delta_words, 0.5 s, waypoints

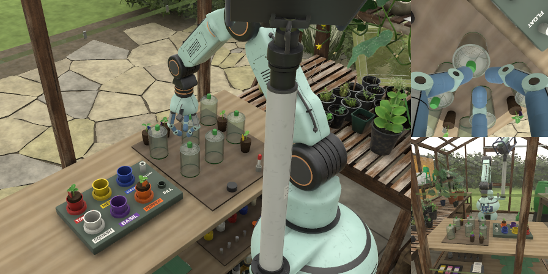R -63 878 1187, -1 100 -1, -80 0 60, 18, tips 0 -18 145, 14 8 144, -15 9 144. Base. Camera 1076, 1 60 80, 100 -1 0

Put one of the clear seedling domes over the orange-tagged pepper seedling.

R right 124 down 13 away 139 ccw 3 tipright 1 open 11t500495502i505503502m496503502
